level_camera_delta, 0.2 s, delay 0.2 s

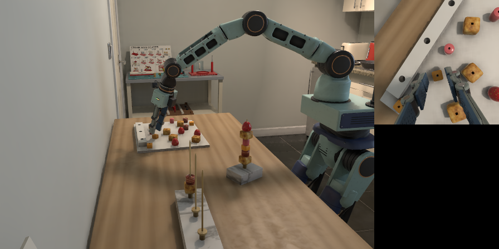R -141 439 1319, -29 94 18, 52 0 85, 36. Base. Camera 504, 0 31 95, 100 1 0

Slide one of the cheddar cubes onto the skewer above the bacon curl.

R500525499500500500500
